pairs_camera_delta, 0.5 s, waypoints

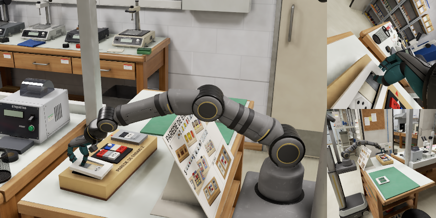R -282 175 1447, -5 87 50, -92 -24 31, 18, tips 13 25 104, 17 55 105, 3 56 105. Base. Camera 793, 0 -93 -38

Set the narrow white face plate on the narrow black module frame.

position x=+0 y=+0 z=+3 rotation rx=-3.9 ry=-1.1 rz=+1.5 grip=-15 thumb thumb_x=+1 thumb_y=+18 thumb_z=-6 index index_x=-1 index_y=-11 index_z=-3 middle middle_x=+0 middle_y=-6 middle_z=-2 | base forward=+0 left=+0 turn_left=+0.0
